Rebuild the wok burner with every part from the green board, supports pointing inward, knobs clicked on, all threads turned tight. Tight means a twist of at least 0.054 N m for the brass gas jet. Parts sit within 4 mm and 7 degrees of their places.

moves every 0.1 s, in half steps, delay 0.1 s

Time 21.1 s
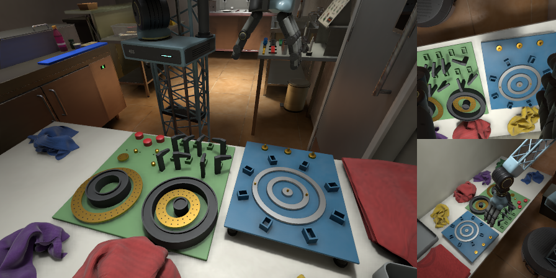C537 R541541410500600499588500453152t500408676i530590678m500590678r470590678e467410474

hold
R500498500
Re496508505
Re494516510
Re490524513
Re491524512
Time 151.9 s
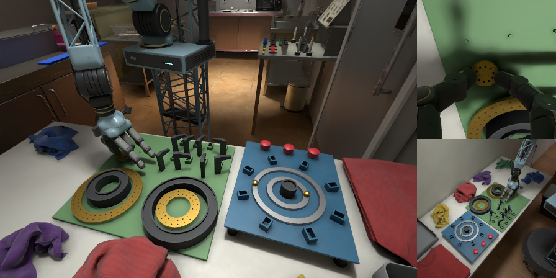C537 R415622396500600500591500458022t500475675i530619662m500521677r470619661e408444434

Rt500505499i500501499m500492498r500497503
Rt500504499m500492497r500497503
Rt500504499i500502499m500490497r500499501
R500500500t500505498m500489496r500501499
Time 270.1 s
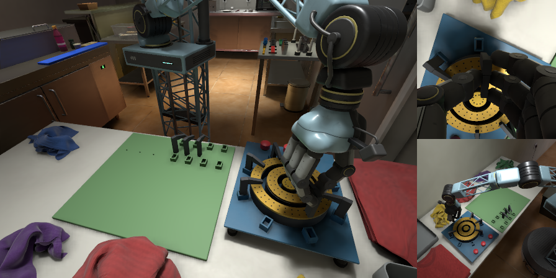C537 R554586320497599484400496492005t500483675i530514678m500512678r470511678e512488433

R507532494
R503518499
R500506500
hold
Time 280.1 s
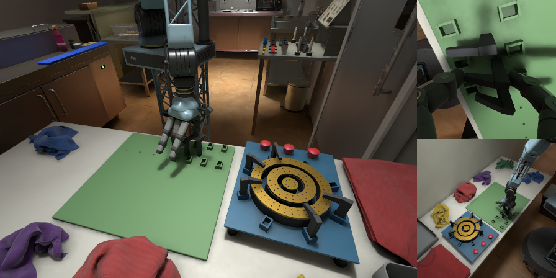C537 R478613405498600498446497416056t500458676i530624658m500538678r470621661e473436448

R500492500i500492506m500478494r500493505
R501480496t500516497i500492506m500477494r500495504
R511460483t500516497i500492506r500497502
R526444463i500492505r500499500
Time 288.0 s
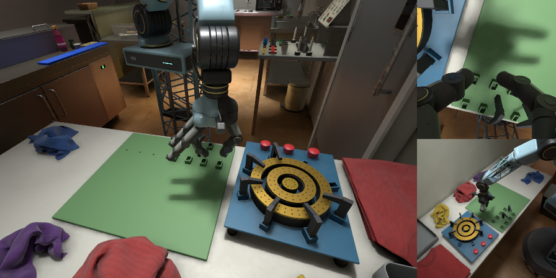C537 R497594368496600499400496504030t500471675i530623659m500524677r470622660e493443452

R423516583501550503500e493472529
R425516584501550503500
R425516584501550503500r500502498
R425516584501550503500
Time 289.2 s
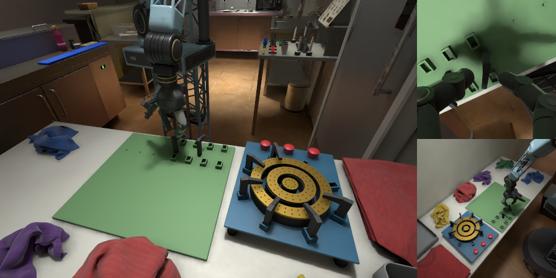C537 R465602405496600503431495572033t500471676i530625657m500527678r470623659e486434459

hold
hold
R501508503500502500500t500503499m500499500r500502498
R501518503500504500500t500506499m500495500
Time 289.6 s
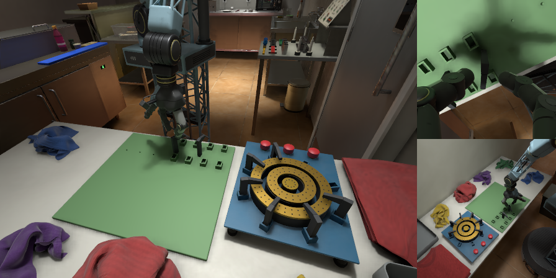C537 R464602405496600503431495572033t500471676i530625657m500527678r470623659e486434459

R501530503500504500500t500506500
R502534501t500505500m500495500
R502530501t500505500m500495500
R500520500t500505500m500495500
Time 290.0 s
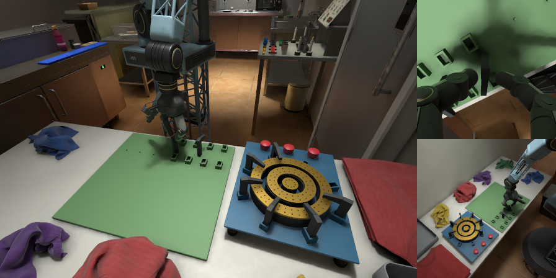C537 R465609405496600504432495573021t500477676i530625657m500521678r470622659e487438454

R500510500t500505500m500495500
Rt500505500m500495500
Rt500505500m500495500
Rt500505500m500495500
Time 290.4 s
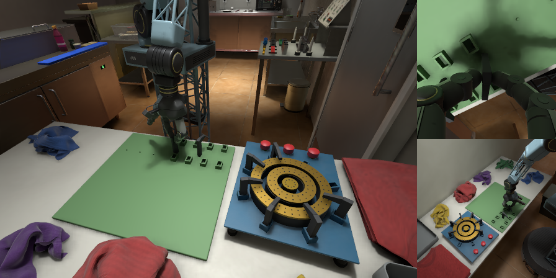C537 R465610405496600504432495573010t500482676i530625657m500516678r470622659e487438453

Rt500503499m500496498
Rt500509496i500495505m500485493r500499500
Rt500515492i500493506m500475487r500496504
Rt500518491i500493506m500472486r500493506
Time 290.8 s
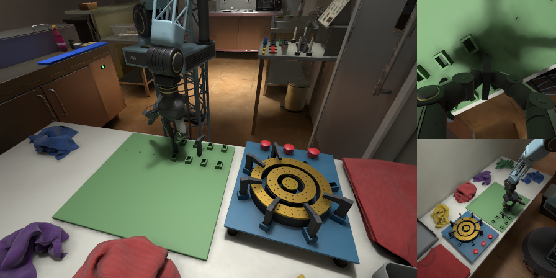C537 R465610405496600504432495573006t500484675i530621660m500514677r470618663e487438453

R499492502i500492506r500493505
R500480500i500492506r500493505
R507454499500494500500i500492506r500493505
R517430494500484500500i500492505r500493505
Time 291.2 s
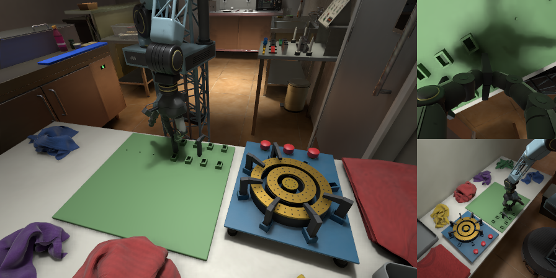C537 R465606405496600504431495572006t500485675i530612667m500514677r470611668e487436456

R539414488500468500500i500492505
R557414482500452500500i500493504r500498501
R572426477500438500500i500493504r500501499
R580440474500432500500
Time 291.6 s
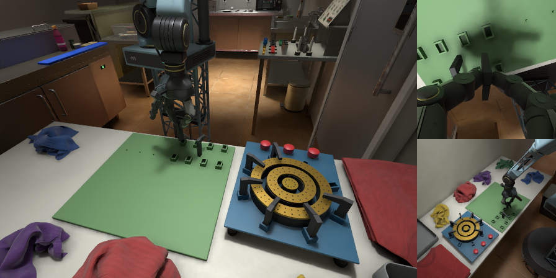C537 R476589402496600502412495548006t500485675i530603673m500514677r470606671e486428469

R582452473500430500500i500495502r500498501
R581460474500430500500
R581466474500428500500i500497501r500496502
R581472474501430498500i500496501r500497502
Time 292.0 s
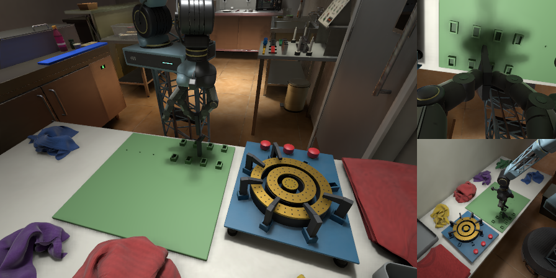C537 R492581396494600499400494499005t500485675i530597675m500514677r470604672e486426473

R582476473501430498500r500497502
R582480473501430498500
R581482474501430498500r500499500e509510488
R581486474501430498500
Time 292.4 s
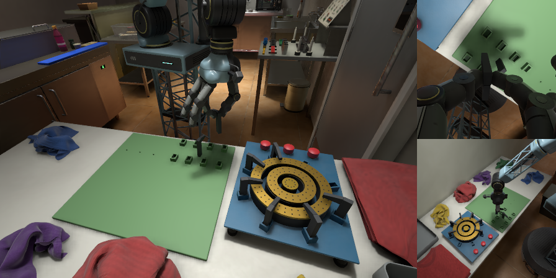C537 R509576391495600498413495451005t500485675i530594676m500514677r470601674e487427471

R581488474499430497500
R580490474499430497500r500498501
R580492474499430497500r500496502
R581496474500430500500
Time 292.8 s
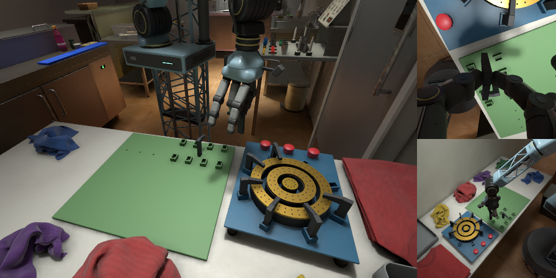C537 R526574385498600496448495415006t500485675i530594676m500514677r470600674e489430467

R581500474500430500500
R581502474501430498500
R580504474501430498500
R578506473499430497500
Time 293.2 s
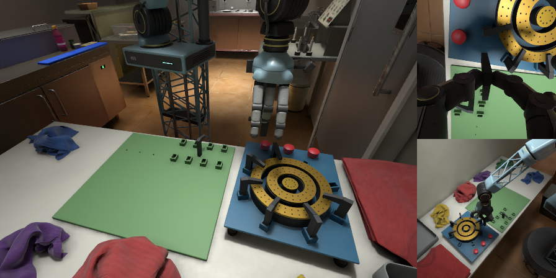C537 R543575379499600496495496400006t500485675i530594676m500514677r470598675e491437459

R580512474499430497500
R580516474499430497500
R582524473501430498500
R580530474501432498500
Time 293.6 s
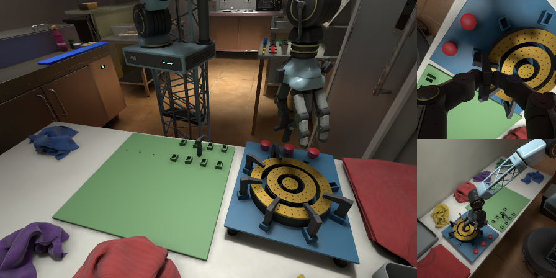C537 R560578374502600496544496410006t500485675i530594676m500514677r470598675e495446450

R572538477499440497500
R558542480499450497500
R539544488499464497500
R523542492498478499500
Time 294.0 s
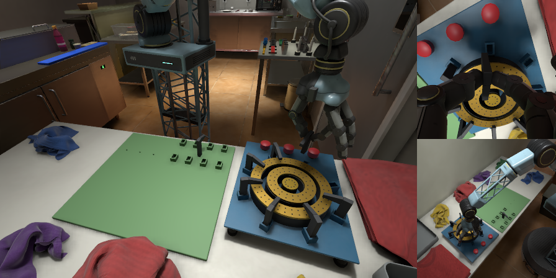C537 R572587370503600497574496432006t500485675i530594676m500514677r470598675e499458441

R510530497498490499500
R504516501
R500504500
hold
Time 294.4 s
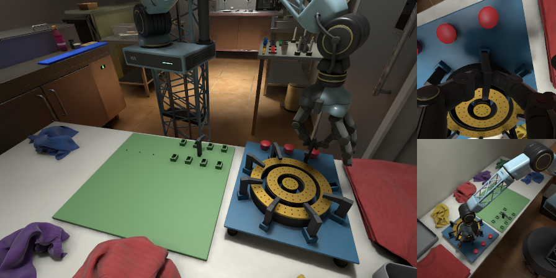C537 R574592369504600497577495436006t500485675i530594676m500514677r470598675e500462439

hold
hold
R499502502
R497506501499500497500
R497510501497500497500
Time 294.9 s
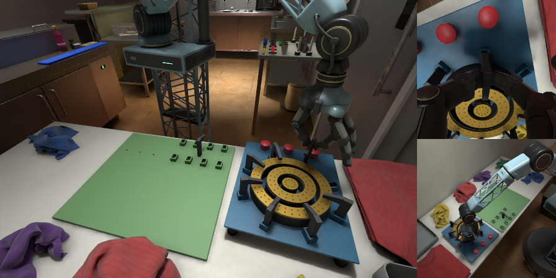C537 R573593369504600497577495436006t500485675i530594676m500514677r470598675e500462439

R496510500495500496500
R497510503
R499508502
R500510500
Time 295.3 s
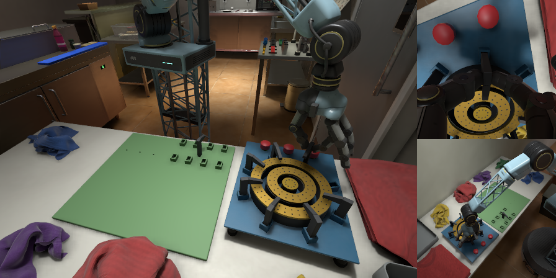C537 R573595369506600495576492436005t500485675i530594676m500514677r470598675e500461439

R500510500
R498510499
R498510499
R498512499
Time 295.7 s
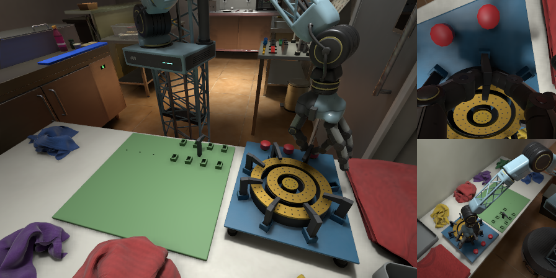C537 R573597369506600495576492436005t500485675i530594676m500514677r470598675e500463439

R498512499
R497510501
R499508502
R499508502
